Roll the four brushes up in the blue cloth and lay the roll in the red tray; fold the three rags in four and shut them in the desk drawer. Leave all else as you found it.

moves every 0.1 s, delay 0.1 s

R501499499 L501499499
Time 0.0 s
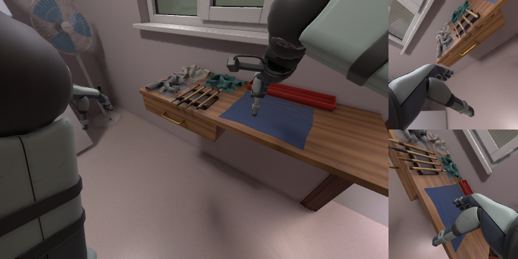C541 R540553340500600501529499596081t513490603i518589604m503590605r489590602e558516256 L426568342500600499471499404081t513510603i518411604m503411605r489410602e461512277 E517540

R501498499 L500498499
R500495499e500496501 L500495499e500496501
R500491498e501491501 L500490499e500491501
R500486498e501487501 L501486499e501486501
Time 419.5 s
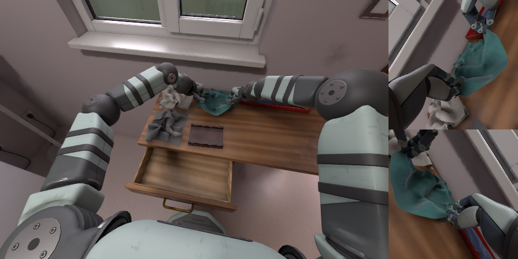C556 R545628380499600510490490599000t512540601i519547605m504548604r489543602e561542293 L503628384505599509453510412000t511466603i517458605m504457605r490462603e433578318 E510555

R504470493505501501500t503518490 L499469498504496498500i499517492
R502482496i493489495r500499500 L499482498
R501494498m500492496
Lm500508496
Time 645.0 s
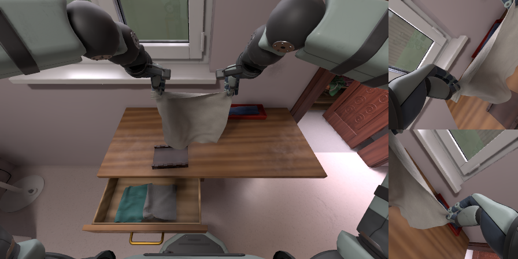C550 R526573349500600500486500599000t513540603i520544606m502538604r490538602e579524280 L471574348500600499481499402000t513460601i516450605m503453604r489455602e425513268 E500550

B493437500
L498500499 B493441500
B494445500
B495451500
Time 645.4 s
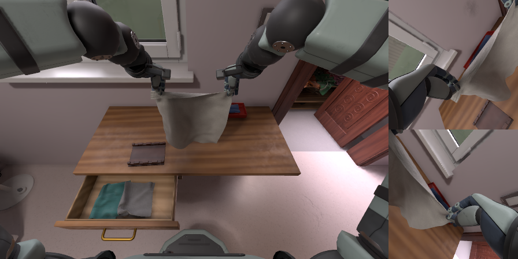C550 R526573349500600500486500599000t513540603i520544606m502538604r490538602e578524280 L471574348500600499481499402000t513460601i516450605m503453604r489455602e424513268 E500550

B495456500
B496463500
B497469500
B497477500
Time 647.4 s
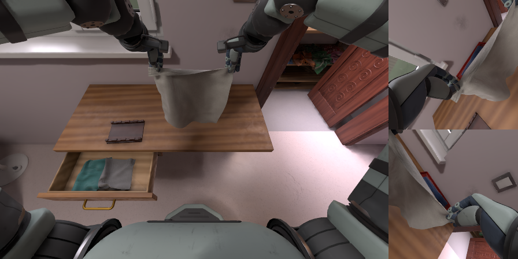C557 R526571350500600500485500599000t513540603i520544606m502538604r490538602e579522282 L471571349500600499481499402000t513460601i516450605m503453604r489455602e424511269 E500557

hold
hold
hold
hold
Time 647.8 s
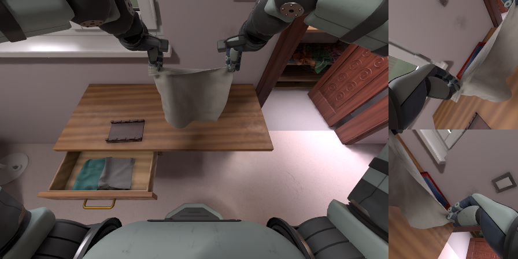C557 R526571350501600500485500599000t513540603i520544606m502538604r490538602e579522282 L471571349500600499481499402000t513460601i516450605m503453604r489455602e424511269 E500557

hold
hold
hold
hold
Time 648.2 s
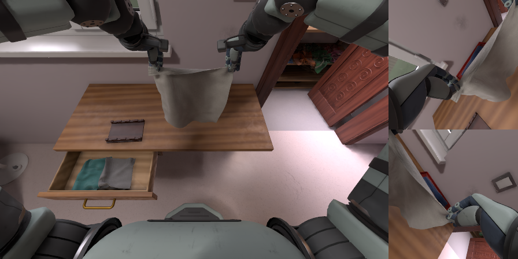C557 R526571350501600500485500599000t513540603i520544606m502538604r490538602e579522282 L471571349500600499481499402000t513460601i516450605m503453604r489455602e424511269 E500557

hold
hold
hold
hold
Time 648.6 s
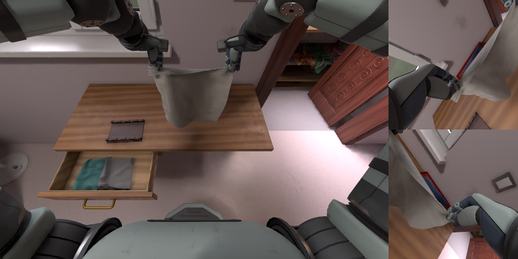C557 R526571350501600500485500599000t513540603i520544606m502538604r490538602e579522282 L471571349500600499481499402000t513460601i516450605m503453604r489455602e424511269 E500557

hold
hold
hold
hold
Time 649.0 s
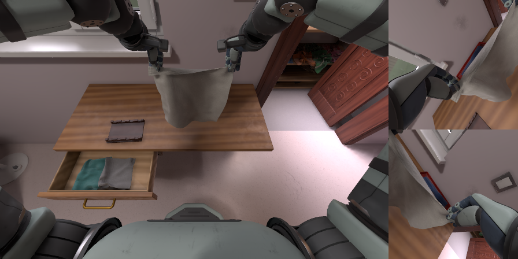C557 R526571350501600500485500599000t513540603i520544606m502538604r490538602e579522282 L471571349500600499481499402000t513460601i516450605m503453604r489455602e424511269 E500557

hold
hold
hold
R500500482496500500500e500493492 L500500483496500500500
R500501466491500500500e502490486 L500501466492500500500
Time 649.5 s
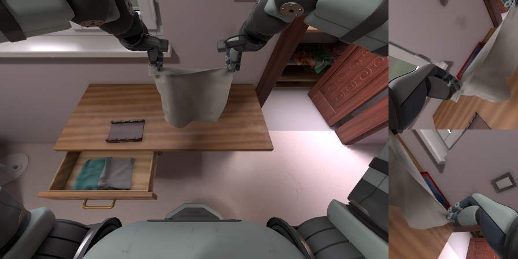C557 R526571350501600500485500599000t513540603i520544606m502538604r490538602e579522282 L471571349500600499481499402000t513460601i516450605m503453604r489455602e424511269 E500557

R499501459490501500500e503491486 L499502458490500500500
R499503460490501500500e503491486 L499503460490500500500
R500506463489500500500e504493488 L500506464490500500500e489502496
R500508465489500500500t503523487 L500508465489500500500e484508503
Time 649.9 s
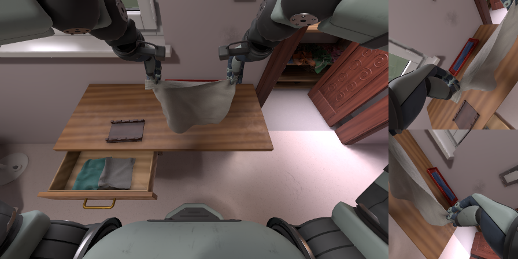C557 R526572335500599487486513598000t513540603i520544606m502538604r490538602e580517276 L471573334500599486481487403000t513460601i516450605m503453604r489455602e421509264 E500557

R500509466489500500500 L500510466489500500500e484509505
R500510464490500500500 L500512465490500500500e485510505
R500515462491500500500 L500516463491500500500e484510505
R500520462491500500500 L500520463491501500500e486509504
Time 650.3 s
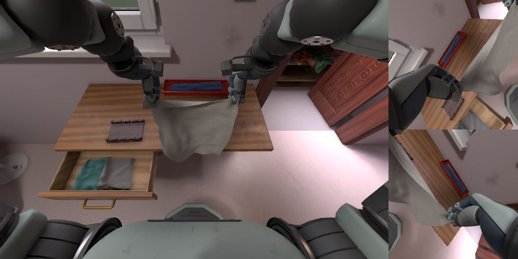C557 R526576320500596472486528595000t513540603i520544606m502539604r490538602e584517272 L471577319500596472481472406000t513460601i516450605m503453604r489455602e414512264 E500557

R500525469491500500500 L500524468491501500500e490508505
R500528476491500500500 L500528476492500500500e494509509
R500530485494500500500 L501531486495500500500
R500532492497500500500 L501532493497500500500
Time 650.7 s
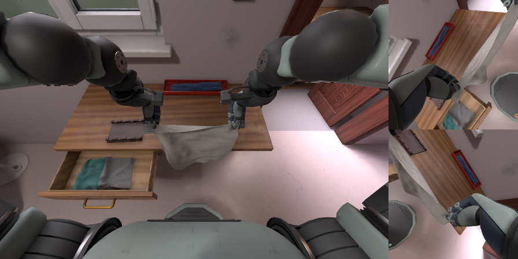C557 R526586307500592460486539591000t513541603i520545606m502539604r490538602e587520274 L470587306500592460481461410000t513460601i516450605m503453604r489455602e409516267 E500557

R500535495 L500535495
R500538496 L500538496
R500540496 L500540497
R500540497 L500541498
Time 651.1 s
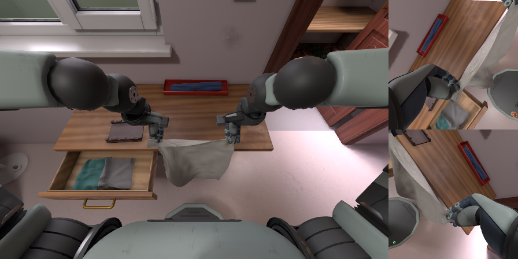C557 R526601304500591458486542590000t513541603i520545606m502539604r490538602e588525280 L471602303500591458481458411000t513460601i516450605m503453604r489455602e409520273 E500557

R500538498e496519521 L500539498
R500536499 L499537499
R500536501 L499536501
R500536503 L500536503
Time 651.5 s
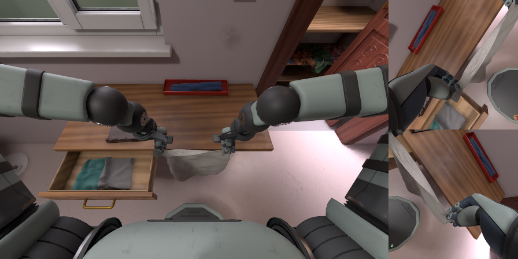C557 R526616304500591458486542590000t513541603i520545606m502539604r490538602e586533288 L471617302500591458481458411000t513460601i516450605m503453604r489455602e412526283 E500557

R500534506 L500534507
R500531508 L500531509
R500525511 L499525511
R500519512 L499519512
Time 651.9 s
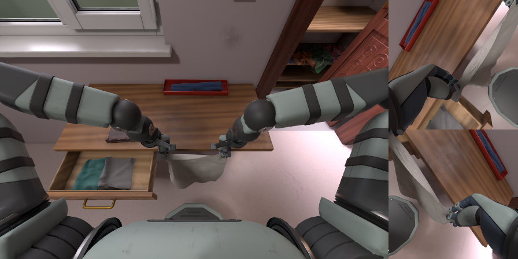C557 R526633306500591458486542590000t513541603i520545606m502539604r490538602e583541295 L471634305500591457481458411000t513460601i516450605m503453604r489455602e415535292 E500557

R500513516e500516508 L499513516
R500509520e500513506 L500509520
R500507524 L500507524
R500506527 L500505527
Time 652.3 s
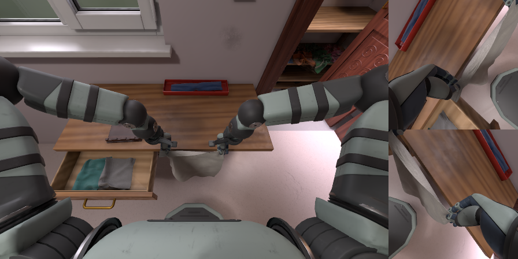C557 R526640314500591458486542590000t513541603i520545606m502539604r490538602e582547299 L471640313500591458481458411000t513460601i516450605m503453604r489455602e417540296 E500557

R500504529 L500503528
R500502528 L500502528501500500500
R500501526 L500501527
R500500525 L500500525
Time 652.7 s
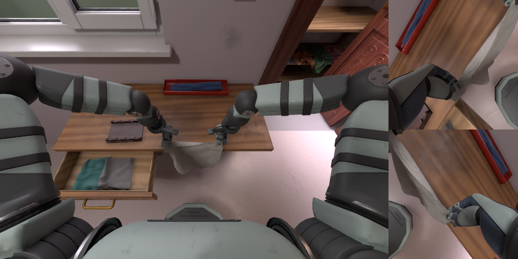C558 R526642326500591458486542590000t513541603i520545606m502539604r490538602e580549301 L471642325500591458481459411000t513460601i516450605m503453604r489455602e419542298 E500557

R500499524 L500499523
R500499522 L500499521
R500499513 L500499513
L500499504
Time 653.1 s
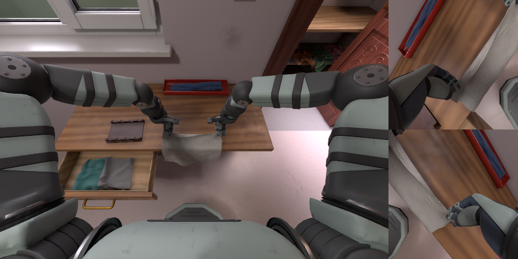C558 R526642335500591458486542590000t513541603i520545606m502539604r490538602e576550302 L471642334500591458481459411000t513460601i516450605m503453604r489455602e422544300 E500557

hold
hold
hold
hold
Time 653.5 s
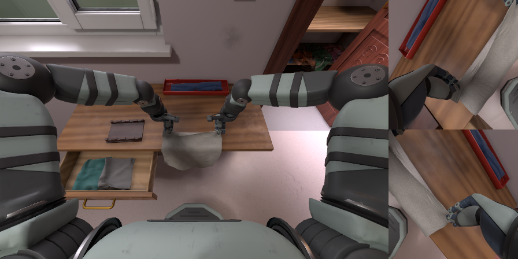C558 R526641338500591458486542590000t513541603i520545606m502539604r490538602e576550303 L471642336500591458481459411000t513460601i516450605m503453604r489455602e423544301 E500557

hold
hold
hold
hold
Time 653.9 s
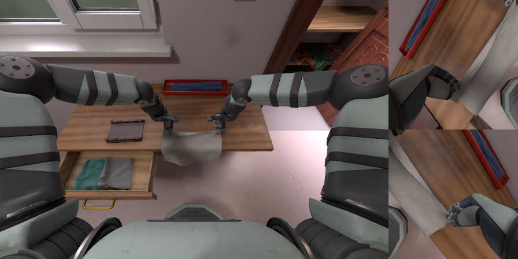C558 R526641338500591458486542590000t513541603i520545606m502539604r490538602e576550303 L471642336500591458481459411000t513460601i516450605m503453604r489455602e423544300 E500557

hold
hold
hold
hold
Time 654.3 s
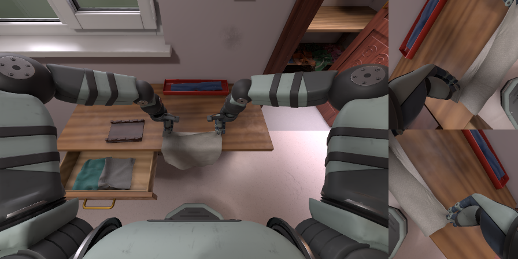C558 R526641338500591458486542590000t513541603i520545606m502539604r490538602e576550303 L471642336500591458481459411000t513460601i516450605m503453604r489455602e423544301 E500557

hold
hold
hold
hold
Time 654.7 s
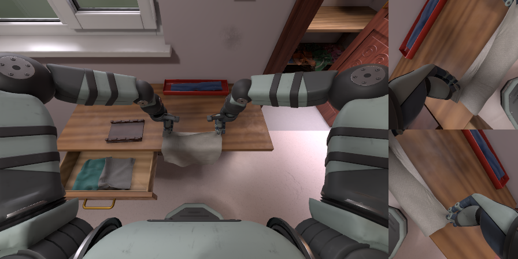C558 R526641338500591458486542590000t513541603i520545606m502539604r490538602e576550303 L471642336500591458481459411000t513460601i516450605m503453604r489455602e423544301 E500557

hold
hold
hold
hold
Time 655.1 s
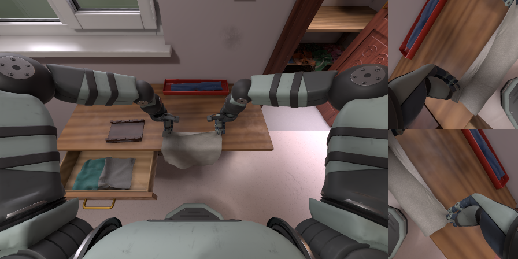C558 R526641338500591458486542590000t513541603i520545606m502539604r490538602e576550303 L471642336500591458481459411000t513460601i516450605m503453604r489455602e423544301 E500557

hold
hold
hold
hold
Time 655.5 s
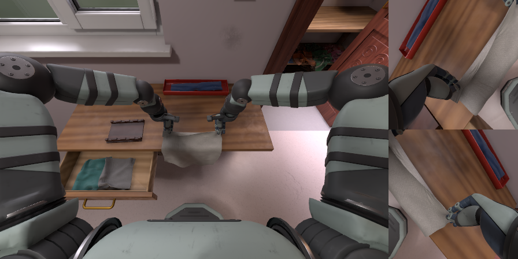C558 R526641338500591458486542590000t513541603i520545606m502539604r490538602e576550303 L471642336500591458481459411000t513460601i516450605m503453604r489455602e423544301 E500557

hold
hold
hold
hold
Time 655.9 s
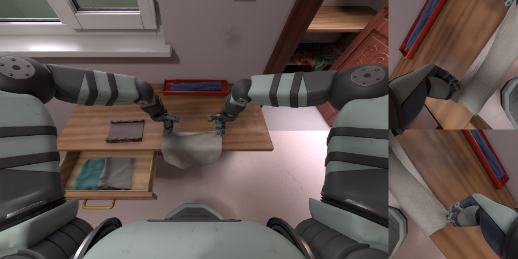C558 R526641338500591458486542590000t513541603i520545606m502539604r490538602e576550303 L471642336500591458481459411000t513460601i516450605m503453604r489455602e423544301 E500557

hold
hold
hold
hold
hold
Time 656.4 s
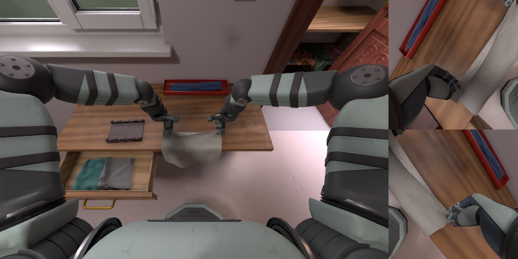C558 R526641338500591458486542590000t513541603i520545606m502539604r490538602e576550303 L471642336500591458481459411000t513460601i516450605m503453604r489455602e423544301 E500557

hold
hold
R500500509503500500500 L500499509502500500500
R500500519505500500500 L500499519505500500500
R501500523506500500500 L500499523506500501500
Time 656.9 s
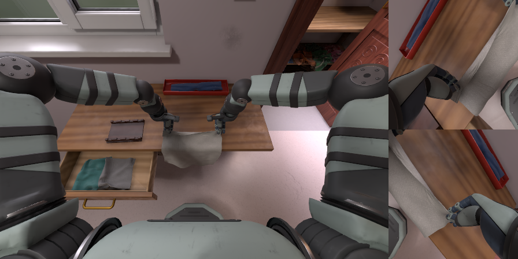C558 R526641338500591458486541590000t513541603i520545606m502538604r490538602e575550303 L471642337500591458481459411000t513460601i516450605m503453604r489455602e423545301 E500557

R500499523506500501500 L500499524506500501500
R500499523507500501500e496507504 L500499523506500500500
R500499523507500500500e496508504 L499499522507500500500
R500499523506500500500 L499499522507500500500
